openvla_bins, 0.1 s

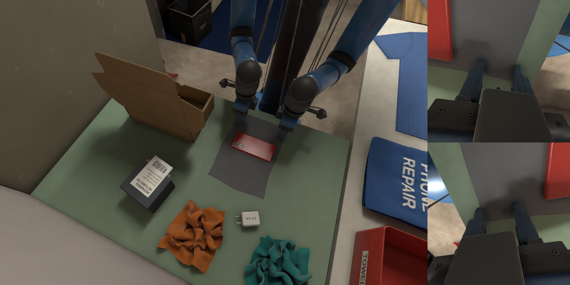R 110 -103 832, 2 47 88, -41 81 -42, 45. L 260 -44 797, 3 47 88, 41 -81 42, 44. Base. Camera 702, -2 -47 -88

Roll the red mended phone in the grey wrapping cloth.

128 128 128 128 128 128 113 128 128 128 128 128 128 119 128 128 128
